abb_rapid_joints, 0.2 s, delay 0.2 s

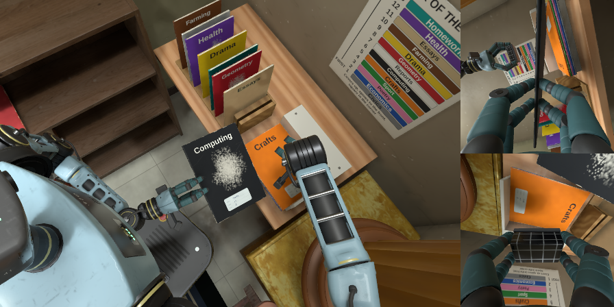R joints 121 49 -125 108 -91 62 148, 545 -207 1021, 34 0 -94, 1 100 0, 67, tips 19 -42 132, 19 41 132, -19 41 132, -19 -42 132. L joints 6 28 -88 115 -85 -66 71, 328 -37 921, 93 -37 1, 15 34 -93, 0, tips 19 8 129, 19 -8 130, -19 -9 131, -19 7 130. Torso joints 726. Base. Camera 246 -188 1724, 25 18 -95, 65 -76 3
T_ROB_R: MoveAbsJ [121.4,48.8,-125.0,107.9,-91.2,62.1,147.9], vmax, fine, tool0;
T_ROB_R: g_MoveTo 66.8;
T_ROB_R: Set_thumb [18.5,-41.7,131.6];
T_ROB_R: Set_index [18.6,41.4,131.8];
T_ROB_R: Set_middle [-18.6,41.2,131.9];
T_ROB_R: Set_ring [-18.6,-41.8,131.9];
T_ROB_L: MoveAbsJ [5.7,27.8,-87.5,115.2,-85.2,-65.7,70.5], vmax, fine, tool0;
T_ROB_L: g_MoveTo 0.0;
T_ROB_L: Set_thumb [18.8,7.8,129.3];
T_ROB_L: Set_index [18.6,-7.7,130.3];
T_ROB_L: Set_middle [-18.6,-8.5,130.9];
T_ROB_L: Set_ring [-18.6,7.0,130.2];
Set_torso [725.8];
Set_base [0.0,0.0,0.0];

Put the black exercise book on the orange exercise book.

T_ROB_R: MoveAbsJ [121.4,48.7,-125.0,107.9,-91.3,62.1,148.0], vmax, fine, tool0;
T_ROB_R: g_MoveTo 52.2;
T_ROB_R: Set_thumb [18.6,-22.9,130.1];
T_ROB_R: Set_index [16.6,11.4,125.8];
T_ROB_R: Set_middle [-19.6,10.3,125.9];
T_ROB_R: Set_ring [-19.6,-10.8,126.0];
T_ROB_L: MoveAbsJ [11.2,8.3,-79.8,96.6,-78.6,-62.0,83.4], vmax, fine, tool0;
T_ROB_L: Set_thumb [18.8,-9.9,119.5];
T_ROB_L: Set_index [18.6,22.7,109.8];
T_ROB_L: Set_middle [-18.6,22.9,109.7];
T_ROB_L: Set_ring [-18.6,-23.6,109.3];
Set_base [0.0,0.1,0.0];
